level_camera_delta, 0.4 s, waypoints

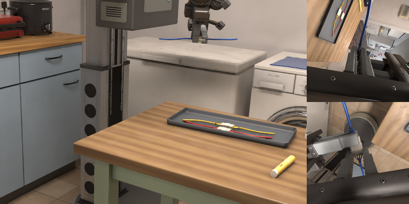R 150 205 1524, -3 93 36, 7 36 -93, 21. L 183 211 1532, 6 37 -93, 2 -93 -37, 6. Camera 442, 1 28 96, 100 -4 0

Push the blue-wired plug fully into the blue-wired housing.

R507498501501500496479 L491499499501503502494
